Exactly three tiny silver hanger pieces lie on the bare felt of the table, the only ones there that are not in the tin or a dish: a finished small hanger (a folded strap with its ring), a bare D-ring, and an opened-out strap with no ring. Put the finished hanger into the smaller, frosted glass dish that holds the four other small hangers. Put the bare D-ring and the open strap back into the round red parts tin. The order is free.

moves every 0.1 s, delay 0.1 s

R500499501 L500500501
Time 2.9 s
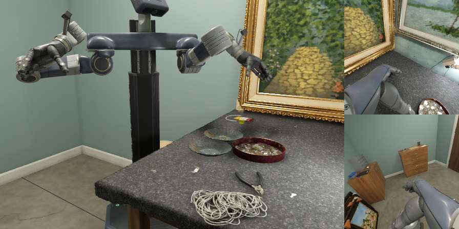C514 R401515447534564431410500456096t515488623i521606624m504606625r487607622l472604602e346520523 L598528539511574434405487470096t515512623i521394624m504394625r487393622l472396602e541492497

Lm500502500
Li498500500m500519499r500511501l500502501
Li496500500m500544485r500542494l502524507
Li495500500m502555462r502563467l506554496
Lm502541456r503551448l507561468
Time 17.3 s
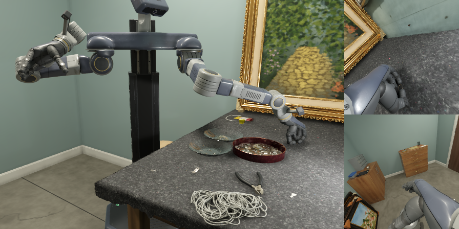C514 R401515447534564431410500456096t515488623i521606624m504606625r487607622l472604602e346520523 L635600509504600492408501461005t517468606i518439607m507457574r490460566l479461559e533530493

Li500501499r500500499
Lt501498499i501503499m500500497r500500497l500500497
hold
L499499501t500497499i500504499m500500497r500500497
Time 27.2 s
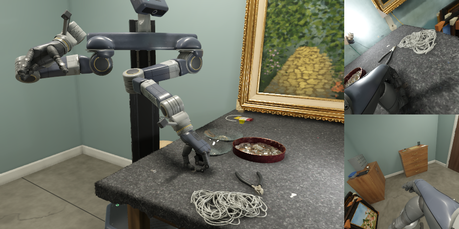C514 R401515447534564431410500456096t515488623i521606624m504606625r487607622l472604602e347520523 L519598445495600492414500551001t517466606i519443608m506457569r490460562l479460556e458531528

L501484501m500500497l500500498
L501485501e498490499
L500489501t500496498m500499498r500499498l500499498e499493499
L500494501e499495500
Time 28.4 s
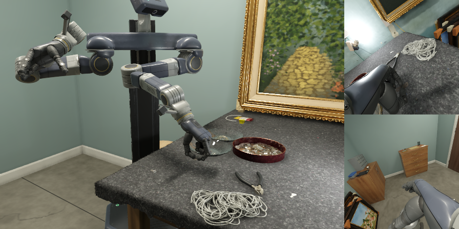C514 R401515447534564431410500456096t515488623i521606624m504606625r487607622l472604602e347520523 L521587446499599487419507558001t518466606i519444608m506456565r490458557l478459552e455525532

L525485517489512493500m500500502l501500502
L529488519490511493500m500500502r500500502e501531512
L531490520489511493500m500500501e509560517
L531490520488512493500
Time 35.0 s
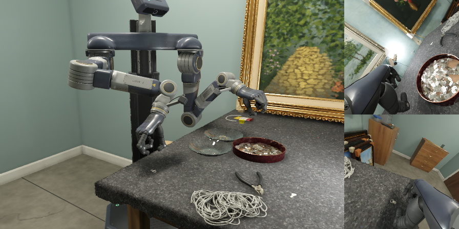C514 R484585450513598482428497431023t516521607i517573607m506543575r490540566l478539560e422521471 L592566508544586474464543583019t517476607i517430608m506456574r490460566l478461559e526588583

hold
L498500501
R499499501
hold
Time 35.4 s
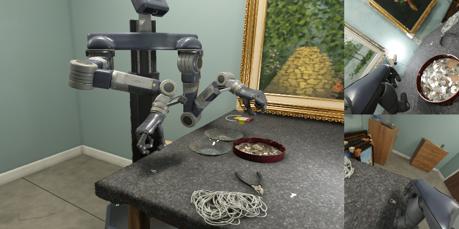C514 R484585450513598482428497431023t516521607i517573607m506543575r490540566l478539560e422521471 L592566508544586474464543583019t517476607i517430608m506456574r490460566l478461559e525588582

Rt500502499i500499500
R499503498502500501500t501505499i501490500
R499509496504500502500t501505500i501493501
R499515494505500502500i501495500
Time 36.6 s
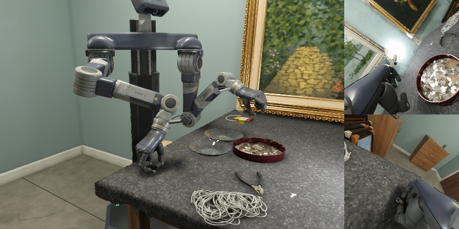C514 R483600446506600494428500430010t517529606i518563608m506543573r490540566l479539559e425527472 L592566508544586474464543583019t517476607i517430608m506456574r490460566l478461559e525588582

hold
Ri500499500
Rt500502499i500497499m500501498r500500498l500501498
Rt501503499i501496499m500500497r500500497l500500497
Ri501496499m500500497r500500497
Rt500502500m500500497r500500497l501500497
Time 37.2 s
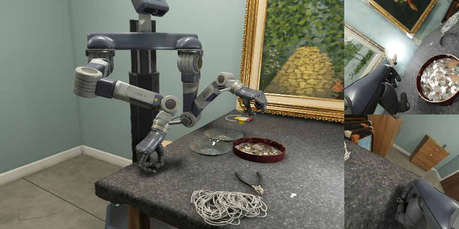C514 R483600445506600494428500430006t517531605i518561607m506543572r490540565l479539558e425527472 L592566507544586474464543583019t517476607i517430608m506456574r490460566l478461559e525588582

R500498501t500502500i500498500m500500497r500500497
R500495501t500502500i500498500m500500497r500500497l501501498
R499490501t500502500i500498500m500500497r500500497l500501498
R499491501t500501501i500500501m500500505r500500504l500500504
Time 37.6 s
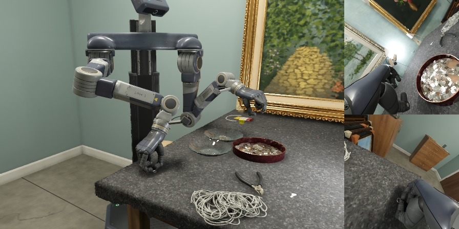C514 R483599446506600494429500430002t518534605i519558606m506543569r490540561l479539555e425527472 L592566508544586474464543583019t517476607i517430608m506456574r490460566l478461559e525588582

Rt500503501i500497501m500500507r500500506l500499505
Rt500504501i500497501
Ri500496501m500501502
Rt500503500i501496500
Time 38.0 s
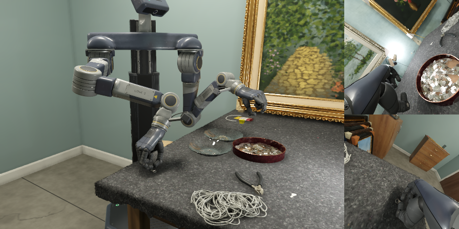C514 R483597446506600494429500430000t518538606i519555608m506543574r490540566l479539559e425526472 L592566508544586474464543583019t517476607i517430608m506456574r490460566l478461559e525588582

Rt500496500i500505500
Rt500492500i499510500
Rt500492500
hold
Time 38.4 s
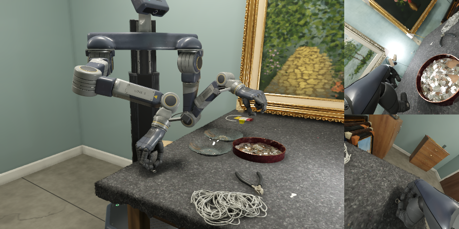C514 R483597446506600494429500430001t518535606i519558608m506544574r490540566l479539559e425526472 L592566508544586474464543583019t517476607i517430608m506456574r490460566l478461559e525588582

hold
hold
hold
R499503500
R499507499
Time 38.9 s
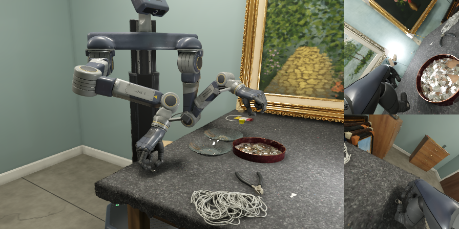C514 R483597446506600494429500430008t518531606i518564608m506544574r490540566l479539559e425526472 L592566508544586474464543583019t517476607i517430608m506456574r490460566l478461559e525588582

R499507499
R499505500
R499503501
hold
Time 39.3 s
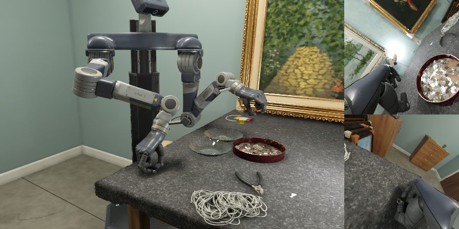C514 R483600445506600493428499430008t518531606i518563608m506544574r490540566l479539559e425527472 L592566508544586474464543583019t517476607i517430608m506456574r490460566l478461559e525588582

hold
Rt500505500i500495500
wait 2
Ri501496500
Ri501496500
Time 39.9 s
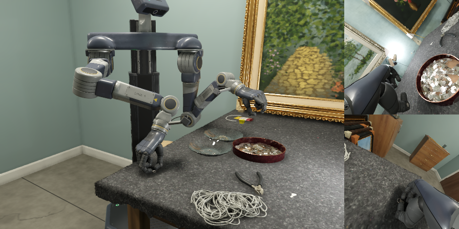C514 R483600445506600493428500430001t518535606i518559607m506544574r490540566l479539559e425528472 L592566508544586474464543583019t517476607i517430608m506456574r490460566l478461559e525588582

Rt500501500i501496500
Rt500498500i499500500
Rt500501499i500498499m500500498r500500498l500500499
R500500502t500502499i500497499m500500497r500500497l500500497
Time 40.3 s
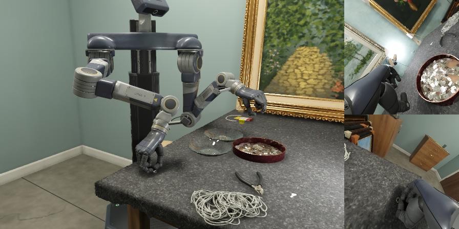C514 R483600445506600493428500430000t518536606i519556607m506544574r490540566l479539559e425528472 L592566508544586474464543583019t517476607i517430608m506456574r490460566l478461559e525588582

R500497502t500503499m500500497l501500497
R500493501m500500497r500500497
R499488500t500504499m500500497r500500497l501501498
R499485501i500497499m500500497l500500498
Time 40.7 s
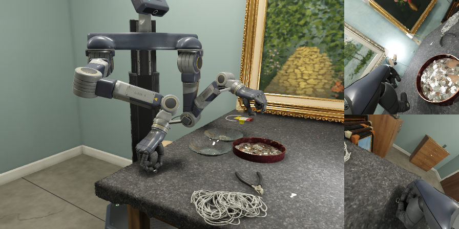C514 R483599445506600494429500430000t518535606i519555607m506544571r490540563l479539557e425527472 L592566507544586474464543583019t517476607i517430608m506456574r490460566l478461559e525588582

R499484501m500500497r500500497l500500498
R499486500t500502499i500498499m500500497l500501498e499492499
R499490501t500500501i500499501m500500506r500500505l500500504e500493499
R499494501t500503501i500499501l500500506e500494499
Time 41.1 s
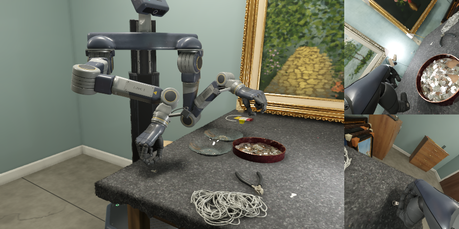C514 R483592445506600494429500430000t518539605i519552606m507544567r490540560l479540554e424523471 L592566508544586474464543583019t517476607i517430608m506456574r490460566l478461559e524588582

Re500499500
Rt500504500l500500502
Rt500501499i500498499
Rt500501499i500497499m500500498r500500499l500500498
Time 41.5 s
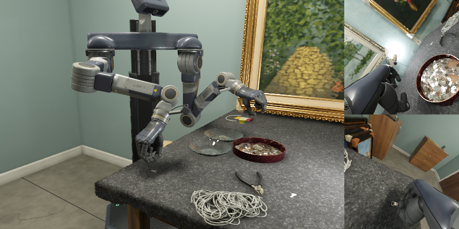C514 R483591445506600494429500430000t517541607i519553608m507544573r490540565l479539560e424523471 L592566508544586474464543583019t517476607i517430608m506456574r490460566l478461559e524587582

R499501500500496500500t500500499i500498499
R500504500500489500500t500496500i499504500m499500500l500500499
R500507500500485500500t500492500i499510500m500500502r500501501l500500501 L499499501
R500509499500484500500t500491501i498511500m500500502
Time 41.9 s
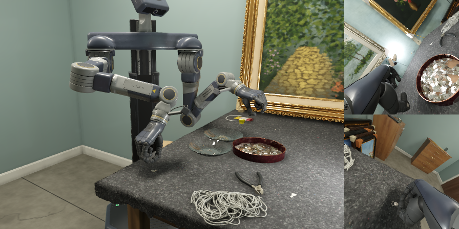C514 R483593445506600494436500423000t517538606i519554608m506544572r490540565l478539558e421523471 L592566508544586474464543583019t517476607i517430608m506456574r490460566l478461559e524588582

R500509499500484499500t500493500i499508500e488499500
R500508499500484499500t500497500e488498500
R499508500500489500500i500501500e492501500
R499510501500495500500e498503500
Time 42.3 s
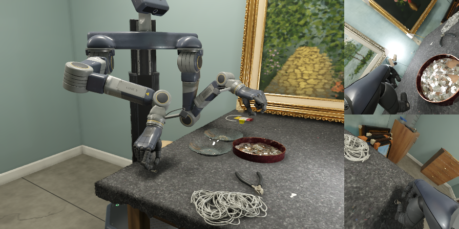C514 R483596444508600496454500411008t517530606i518564608m506544574r490541566l478539559e417523471 L592566508544586474464543583019t517476607i517430608m506456574r490460566l478461559e524587582

R500508500
R500506500
hold
R499502501
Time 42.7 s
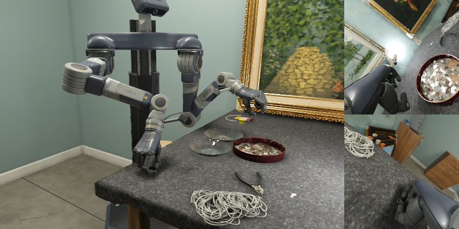C514 R483600444508600496458500409008t517531606i518564607m506544574r490541566l478539559e417524471 L592566507544586474464543583019t517476607i517430608m506456574r490460566l478461559e525588582

hold
hold
Rt500505501i500496501
Rt500505500
Ri500495500
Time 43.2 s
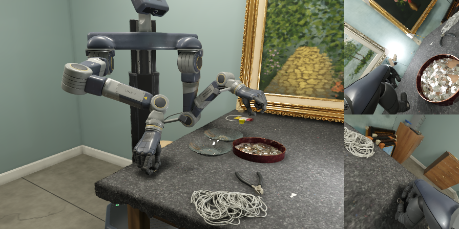C514 R483600444508600496458500409005t517533606i518562608m506544574r490541566l478539559e417524471 L592566508544586474464543583019t517476607i517430608m506456574r490460566l478461559e525588582

Ri500495500
hold
Rt500501501i500496501
Rt500502501i500496501
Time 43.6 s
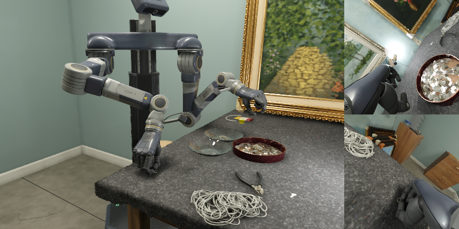C514 R483600444508600496458500409000t517536606i519557607m506544574r490541566l478539559e416524471 L592566508544586474464543583019t517476607i517430608m506456574r490460566l478461559e525588582

Rt500502500i500496500
Rt500499500i500499500
Rt501501498i501497498m500500499r500500499l501500499
Rt501502498m500500497r500500497l501500497
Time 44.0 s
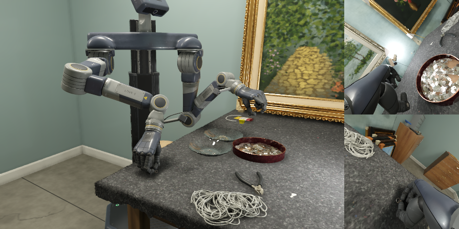C514 R483600444508600496458500409000t517536606i519555608m506544574r490541566l478539559e416524471 L592566508544586474464543583019t517476607i517430608m506456574r490460566l478461559e525588582

Rt501503498i501496498
Rm500500497r500500497
Rm500500497r499500497l500500498
hold
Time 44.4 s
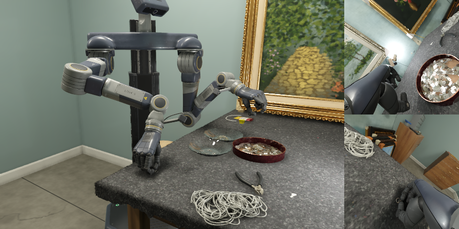C514 R483600444508600496458500409000t518536606i519555607m507544570r490540562l479539556e416524471 L592566508544586474464543583019t517476607i517430608m506456574r490460566l478461559e525588582

Rt500503499m500500497r500500497l500501498
Rt500504499m500500497r500501497l500501498
R500501502m500500497l500501498
Rm500500497r500501498l500501498
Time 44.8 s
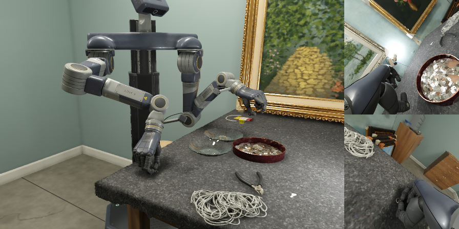C514 R483600444508600496458500409000t518536606i519555607m507544566r490541559l478540553e416524471 L592566508544586474464543583019t517476607i517430608m506456574r490460566l478461559e525588582

R500501502r500501498l500501498
R500500502
Rm500501498r500501499
hold
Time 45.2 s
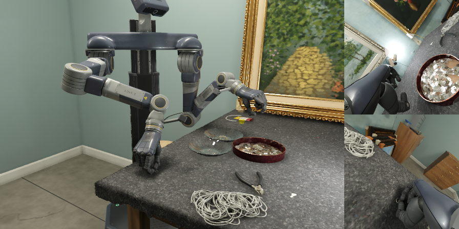C514 R483600444508600496458500409000t517536606i519555607m507544564r490542557l478542551e416524471 L592566508544586474464543583019t517476607i517430608m506456574r490460566l478461559e525588582

R500498501
R500496501
R499494501
R499492501t501505497i500496498r499501499
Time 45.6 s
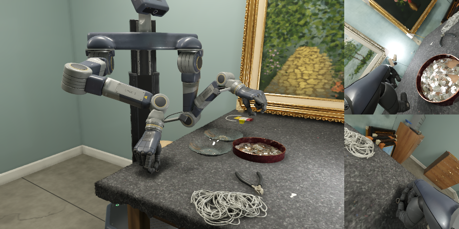C514 R484599444508600497458500409000t517536606i519555607m507545563r490542556l478542551e417524471 L592566508544586474464543583019t517476607i517430608m506456574r490460566l478461559e525588582

R499490500
R499489500
R499489501
R499490501
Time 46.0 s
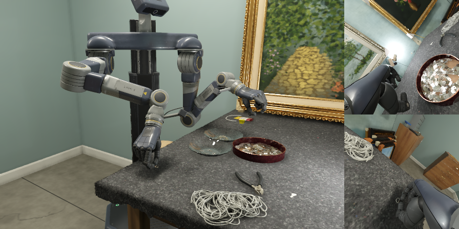C514 R483594444508600496458500409000t518536606i519555608m507545562r490543556l478542551e415522471 L592566508544586474464543583019t517476607i517430608m506456574r490460566l478461559e525588582

hold
R500498500
hold
hold
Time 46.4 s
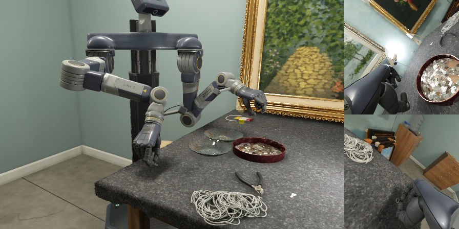C514 R483593444508600497458500409000t518536606i519555608m507545562r490543556l478542551e415521471 L592566508544586474464543583019t517476607i517430608m506456574r490460566l478461559e525588582

R503490504498498497500e497495500
R507481508496497494500e495489499
R515477514493496493500
R525478520491495493500
